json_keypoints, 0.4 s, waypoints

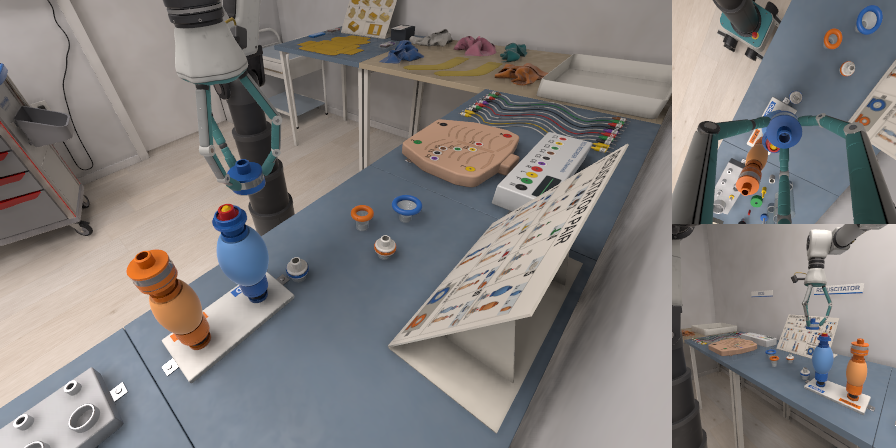R 436 -283 275, 0 1 -100, 100 -1 0, 47, tips 0 -29 199, 26 15 199, -26 15 199. Base. Camera 844 -484 540, -54 52 -67, 73 68 -6
{"arm": {"points": [436.1, -283.9, 395.3, 402.8, -282.8, 275.3, 469.4, -283.1, 275.3], "thumb": [0.0, -29.1, 198.5], "index": [25.7, 15.2, 198.9], "middle": [-25.8, 15.4, 199.0]}, "base": [0.0, 0.0, 0.000]}

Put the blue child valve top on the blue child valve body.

{"arm": {"points": [443.3, -334.1, 392.4, 417.2, -337.6, 272.5, 468.6, -331.2, 272.3], "thumb": [0.0, -13.7, 194.6], "index": [4.7, 2.7, 192.4], "middle": [-4.9, 2.8, 192.6]}, "base": [0.1, -0.1, 0.000]}
